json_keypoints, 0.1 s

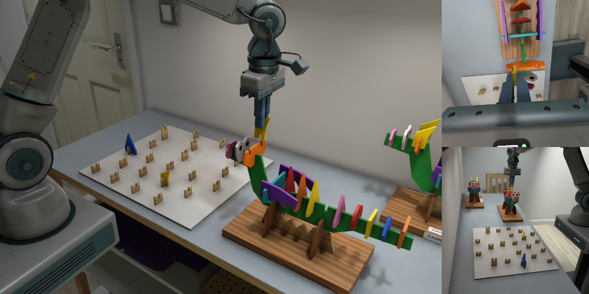R 446 -336 285, -1 1 -100, -100 6 1, 5. Base. Camera -261 -702 653, 73 49 -48, 55 -83 -2
{"arm": {"points": [446.5, -337.4, 405.2, 458.0, -337.2, 285.1, 433.4, -335.7, 285.3]}, "base": [0.0, 0.0, 0.000]}

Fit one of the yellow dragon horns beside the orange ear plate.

{"arm": {"points": [448.3, -335.9, 398.1, 457.7, -336.5, 278.1, 437.7, -335.5, 278.2]}, "base": [-0.1, 0.0, 0.000]}
